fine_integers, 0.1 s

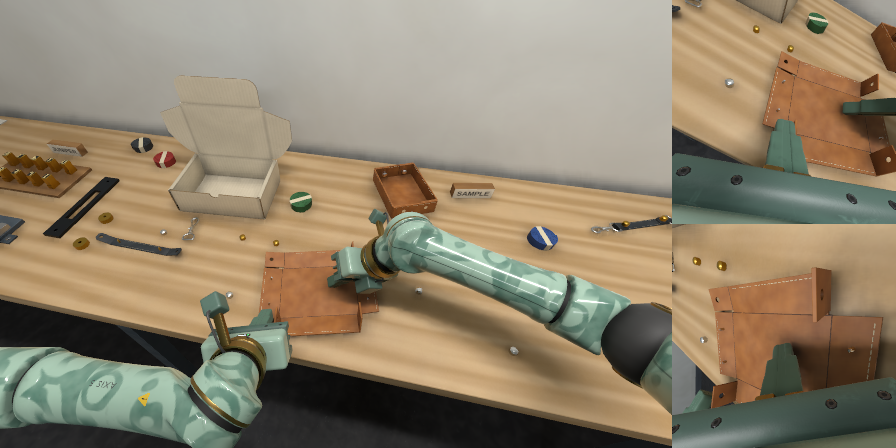R 489 2 797, 17 57 -81, 28 -81 -51, 0. L 397 119 831, 77 -2 -64, 6 -99 11, 0. Base. Head 0 48. Camera 160 0 1330, 67 0 -74, 0 -100 0
48852,240,79712,-25217,-2973,-3332,0,39657,11921,83098,27724,1530,13064,0,0,0,0,-8,8375

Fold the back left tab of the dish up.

48882,165,79037,-25327,-2972,-3291,0,41590,13724,83059,27723,1526,13038,0,-5,-20,1,-14,8373
